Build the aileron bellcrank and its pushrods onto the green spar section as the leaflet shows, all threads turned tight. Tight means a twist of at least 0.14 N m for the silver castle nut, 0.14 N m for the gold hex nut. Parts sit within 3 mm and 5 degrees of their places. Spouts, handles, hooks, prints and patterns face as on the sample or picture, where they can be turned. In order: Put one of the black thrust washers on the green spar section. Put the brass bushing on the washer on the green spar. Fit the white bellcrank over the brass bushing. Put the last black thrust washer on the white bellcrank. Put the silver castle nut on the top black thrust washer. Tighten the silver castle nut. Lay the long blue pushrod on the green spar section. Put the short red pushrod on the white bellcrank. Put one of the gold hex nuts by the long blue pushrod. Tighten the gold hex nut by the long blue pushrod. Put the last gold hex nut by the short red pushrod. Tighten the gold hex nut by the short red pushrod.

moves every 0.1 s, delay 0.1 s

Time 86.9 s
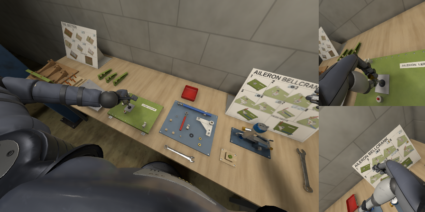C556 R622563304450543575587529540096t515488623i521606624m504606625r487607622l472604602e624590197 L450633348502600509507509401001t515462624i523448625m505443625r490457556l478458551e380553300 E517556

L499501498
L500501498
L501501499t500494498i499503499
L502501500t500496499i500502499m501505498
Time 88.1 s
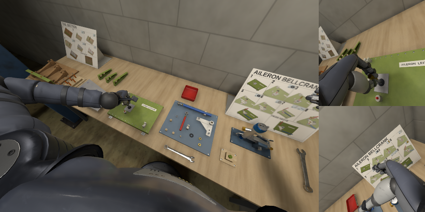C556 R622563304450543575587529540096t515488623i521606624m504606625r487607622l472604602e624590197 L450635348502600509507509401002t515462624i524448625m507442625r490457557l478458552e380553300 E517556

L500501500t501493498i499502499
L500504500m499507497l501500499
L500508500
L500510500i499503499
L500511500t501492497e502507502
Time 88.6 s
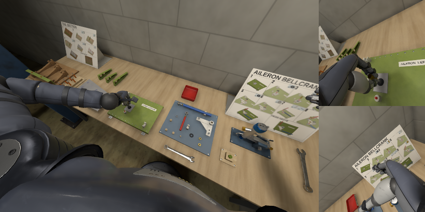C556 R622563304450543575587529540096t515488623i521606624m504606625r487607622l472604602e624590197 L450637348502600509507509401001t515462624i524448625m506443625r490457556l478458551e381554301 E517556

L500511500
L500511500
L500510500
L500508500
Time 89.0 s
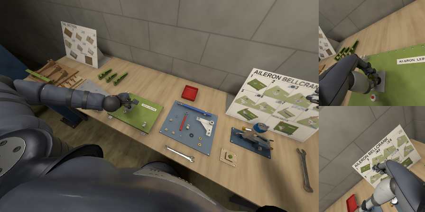C556 R622563304450543575587529540096t515488623i521606624m504606625r487607622l472604602e624590197 L450641348502600509507509401001t516462624i524448625m506443625r490457556l478458551e382556302 E517556

L500505500
hold
hold
hold
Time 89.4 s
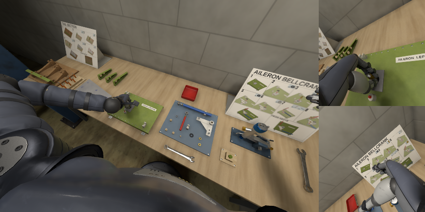C556 R622563304450543575587529540096t515488623i521606624m504606625r487607622l472604602e624590197 L450643348502600509507509401001t516462624i524448625m506443625r490457556l478458551e383557303 E517556

Lt500496499i499502500m500504499
Lt500501500i500501500m500501500
Lt500502500i500498500m500498500
Lt500503500i500497500m500497500
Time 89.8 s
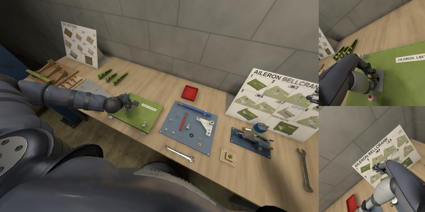C556 R622563304450543575587529540096t515488623i521606624m504606625r487607622l472604602e624590197 L450643348502600509507509401003t515463624i524448625m505442625r490457556l478458551e383557303 E517556

Lt500503500i500495500m500496500
Lt500508500i501488500m500492499r500501502l500501501
Lt500516500i500477499m500484499r500503503l501503503
Lt500513501i499482500m501488500r500502506l500501504
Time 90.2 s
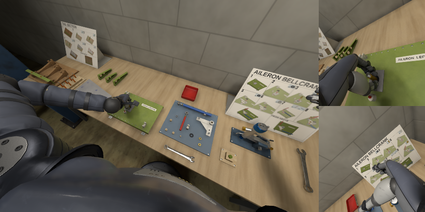C556 R622563304450543575587529540096t515488623i521606624m504606625r487607622l472604602e624590197 L450643348502600509507509401022t515471624i525435625m506433625r490459558l478459552e383557303 E517556

Lt500509500i499490500r500501504l500501503
Lr500500503l500501506
Lt500502500r500500502
Lr500500502
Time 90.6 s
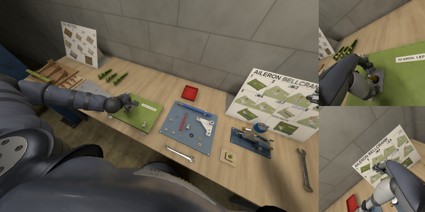C556 R622563304450543575587529540096t515488623i521606624m504606625r487607622l472604602e624590197 L450643348502600509507509401039t515480624i524425625m506426625r490460562l478461558e383557303 E517556

L500496500r500500502
L501489499r500500502
L505484498500502500500r500500502
L512483497500505500500r500500502
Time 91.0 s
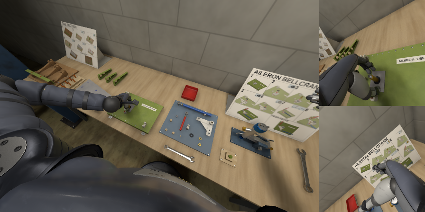C556 R622563304450543575587529540096t515488623i521606624m504606625r487607622l472604602e624590197 L451639347502600509506509401040t515481624i524425625m506426625r490460565l478461559e382556302 E517556

L523483495500508500500
L535484492500511500500
L543486491500513501500e521497525
L547490490500514501500e527499529
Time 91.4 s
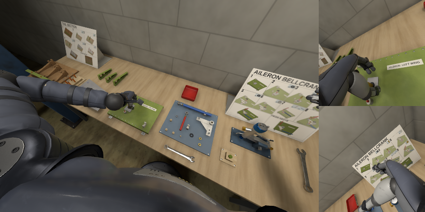C556 R622563304450543575587529540096t515488623i521606624m504606625r487607622l472604602e624590197 L465633345503600509491509401040t515481624i524425625m506426625r490460566l478461559e387555308 E517556

L550495489500515500500e532502530
L552499488499515500500e535502531
L553499488500516500500e539501530
L553499488500516500500e541504526
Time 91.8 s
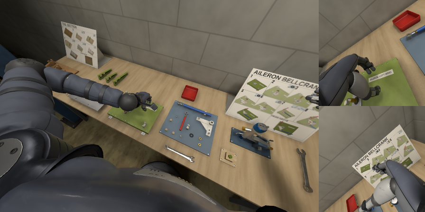C556 R622563304450543575587529540096t515488623i521606624m504606625r487607622l472604602e624590197 L487631340504600508468508406040t515481624i524425625m506426625r490460566l478461559e402556321 E517556

L553499488500516500500e543504523
L553500488500515500500e544503521
L553500488500515500500e545500519
L554499488500516500500e546501515
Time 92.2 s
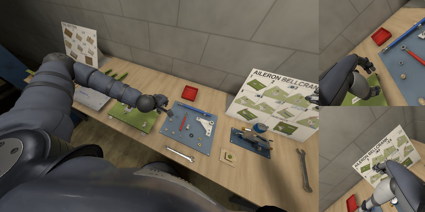C556 R622563304450543575587529540096t515488623i521606624m504606625r487607622l472604602e624590197 L510631335505600507447508415040t515481624i524425625m506426625r490460566l478461559e421557331 E517556

L554499488500516500500e545500512
L553499488500516500500e545498509
L553499488500516499500e544498506
L553499488500516499500e544499503
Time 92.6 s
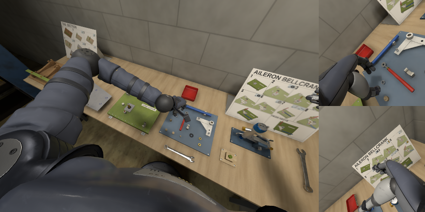C556 R622563304450543575587529540096t515488623i521606624m504606625r487607622l472604602e624590197 L533631330506600505428508431040t515481624i524425625m506426625r490460566l478461559e441556335 E517556

L552499488500515500500e543498501
L552499488501515500500e545497498
L553501488501515500500e546499495
L552503488500516500500e543498493
